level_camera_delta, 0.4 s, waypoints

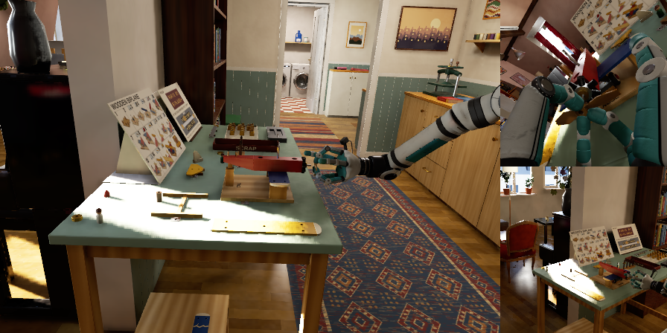R 221 365 1049, -100 -1 -7, 1 98 -18, 10, tips 0 -14 132, 89 -29 145, 7 9 131, -8 11 132, -89 -29 145. Base. Camera 455, 1 34 94, 100 -4 0

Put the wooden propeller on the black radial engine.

R498499500503494502490t499510492i500500500m499499500r505489491l500500500 B500500500
